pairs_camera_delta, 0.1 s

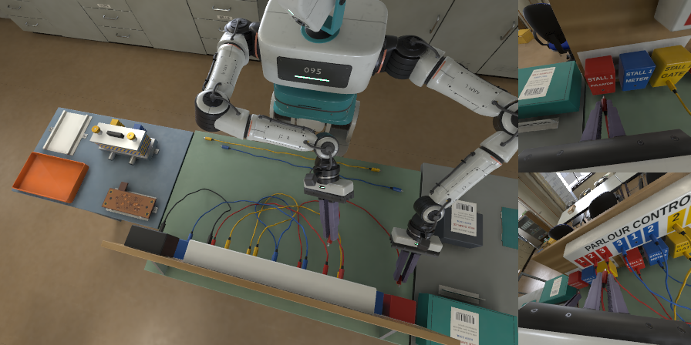R 203 175 804, 13 94 30, -66 -14 73, 13. L 455 335 912, -9 90 43, -96 -19 18, 13. Base. Camera 1096, -11 -35 -93

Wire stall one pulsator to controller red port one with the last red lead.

R: position x=+41 y=+33 z=-6 rotation rx=-3.9 ry=+0.4 rz=-6.1 grip=-13 | L: position x=-1 y=+11 z=+4 rotation rx=+0.1 ry=+0.0 rz=+0.4 grip=-12
